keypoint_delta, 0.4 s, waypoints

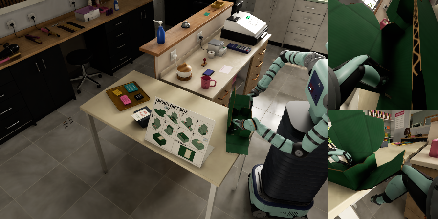R 580 1228 1440, -19 62 -76, -98 -4 22, 54, tips 12 6 105, 18 73 106, 3 72 105. L 431 1236 1222, -29 95 12, 49 26 -83, 0, tips 11 -34 102, 16 -44 105, 4 -43 104. Base. Camera 2113, -1 65 76, 100 2 0

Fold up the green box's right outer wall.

R492478480499529527499499500t500500500i500499499m500500500 L496513503506501498506501498t505480491i501517492m500505497 B500500500
